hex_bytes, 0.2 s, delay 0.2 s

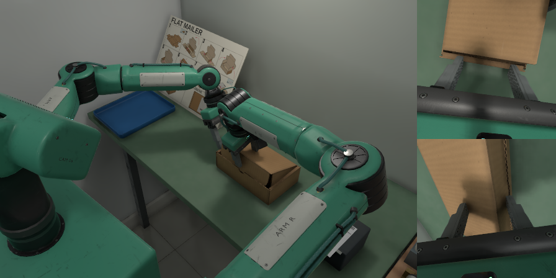R 93 728 779, 18 97 18, -72 26 -65, 60. L 47 751 879, 30 89 -34, -73 -1 -68, 72. Base. Camera 826, -2 65 76, 100 3 0

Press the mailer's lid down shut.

81487779F6DC7FF801754800800800800800800580800800800
